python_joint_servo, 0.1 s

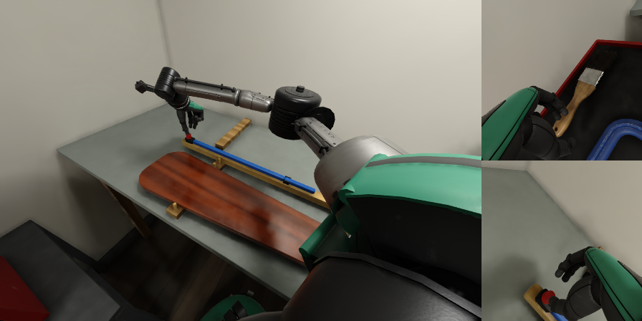R joints 95 35 -88 71 51 -89 87, 662 -272 94, 0 0 -100, 62 -78 0, 31, tips 15 24 125, 24 70 125, 7 70 125, -10 41 66, -22 39 60. L joints 92 76 -72 66 91 -64 -12, 561 574 161, 0 -1 -100, -100 -1 0, 37, tips 15 -21 125, 24 -72 126, 7 -73 125, -10 -40 66, -22 -39 59. Torso joints 240. Base. Head -39 36. Camera 124 -55 438, 54 -51 -67, -63 -77 8
right.servo_j([1.660, 0.619, -1.531, 1.242, 0.888, -1.549, 1.527])
right.gripper.move(0.031)
right.move_thumb(0.015, 0.024, 0.125)
right.move_index(0.024, 0.070, 0.125)
right.move_middle(0.007, 0.070, 0.125)
right.move_ring(-0.010, 0.041, 0.066)
right.move_little(-0.022, 0.039, 0.060)
left.servo_j([1.608, 1.329, -1.265, 1.147, 1.589, -1.124, -0.202])
left.gripper.move(0.037)
left.move_thumb(0.015, -0.021, 0.125)
left.move_index(0.024, -0.072, 0.126)
left.move_middle(0.007, -0.073, 0.125)
left.move_ring(-0.010, -0.040, 0.066)
left.move_little(-0.022, -0.039, 0.059)
torso.move(0.240)
base.move(0.000, 0.000, 0.000)
head.move(-0.689, 0.633)

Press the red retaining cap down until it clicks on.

right.servo_j([1.655, 0.618, -1.529, 1.216, 0.884, -1.530, 1.509])
right.move_thumb(0.015, 0.024, 0.124)
right.move_little(-0.021, 0.039, 0.059)
left.move_thumb(0.016, -0.020, 0.125)
left.move_index(0.024, -0.073, 0.126)
left.move_little(-0.021, -0.039, 0.059)
head.move(-0.687, 0.633)
